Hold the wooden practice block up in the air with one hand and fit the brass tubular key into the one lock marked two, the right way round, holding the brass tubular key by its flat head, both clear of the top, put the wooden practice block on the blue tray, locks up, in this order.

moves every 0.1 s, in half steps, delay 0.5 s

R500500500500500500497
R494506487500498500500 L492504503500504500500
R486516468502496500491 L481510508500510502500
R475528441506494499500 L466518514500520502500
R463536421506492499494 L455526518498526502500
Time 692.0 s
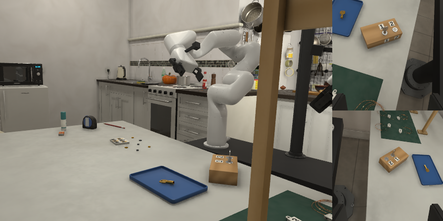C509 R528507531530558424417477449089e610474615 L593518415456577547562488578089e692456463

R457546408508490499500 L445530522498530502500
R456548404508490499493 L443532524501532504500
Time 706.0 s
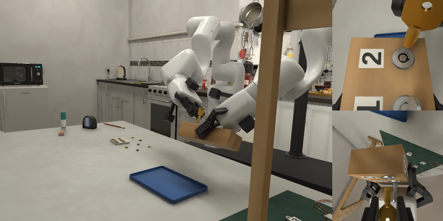C509 R524532450527542413580541544021e562455575 L528546431430569516558542570079e652457456

hold
R500504498502500500500
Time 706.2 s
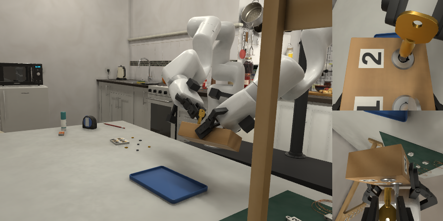C509 R524532450526542413580541543021e562455574 L528546431430569516558542570079e652457456

R502506498504498499500
R502506498
R500504498
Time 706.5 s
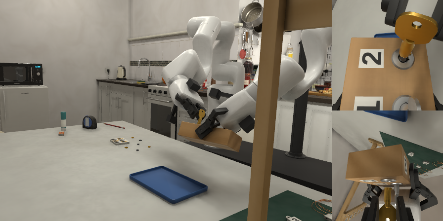C509 R524532450526542413580540543021e562455574 L528546431430569516558542570079e652457456

R498506498
R498506498
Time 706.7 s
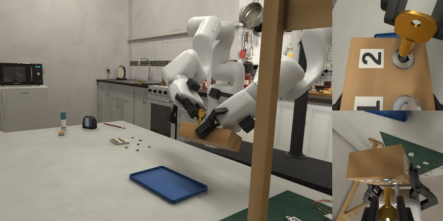C509 R524532449526542413581540543021e562455574 L529546431430569516558542570079e652457456

R498506498
R498506498
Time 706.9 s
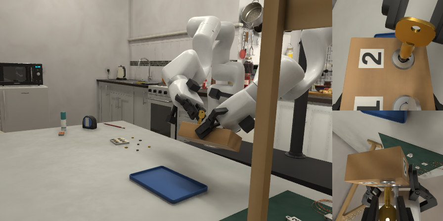C509 R524533449527543414580540545021e561455573 L528546431430569516558542570079e652457456

R500504498
hold
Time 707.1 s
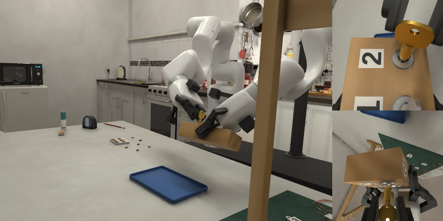C509 R524534449527543414580540545021e561455573 L528546431430569516558542570079e652457456

hold
R500504498
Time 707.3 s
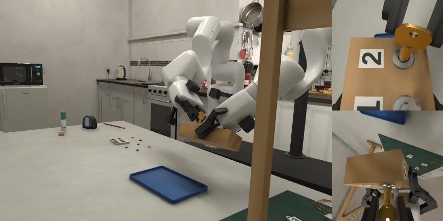C509 R524534449527543414580540545021e561455572 L528546431430569516558542570079e652457456

R497508496
R497512496
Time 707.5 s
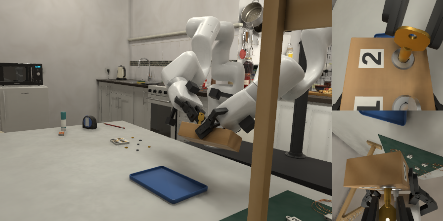C509 R524535449527543414580539545021e560455572 L528546431430570516558542570079e652457456

R495512497
R495512497
R497510496
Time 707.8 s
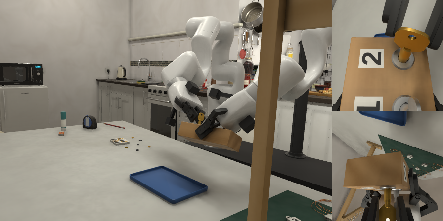C509 R524535448527543414580540545021e560455572 L529546430430570516558542570079e652457456

hold
R498506500
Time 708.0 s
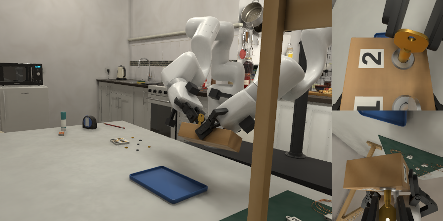C509 R524536448527543414580540545021e560456571 L529546430430570516558542570079e652457456

hold
hold
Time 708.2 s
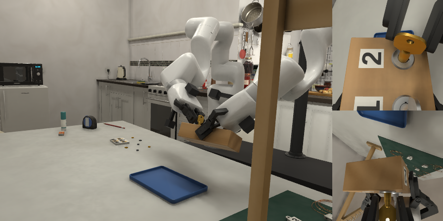C509 R523537448527543414580540545021e559456570 L528546430430570515558542570079e652457456

R500500502
R500496502
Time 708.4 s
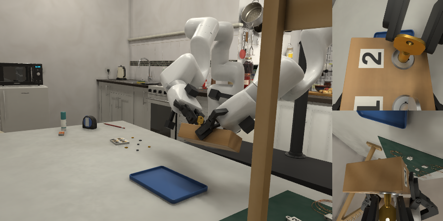C509 R523537448527543414580540545021e559456570 L529546430430570515558542570079e652457456

R502494502
R502496502
hold
R502498500
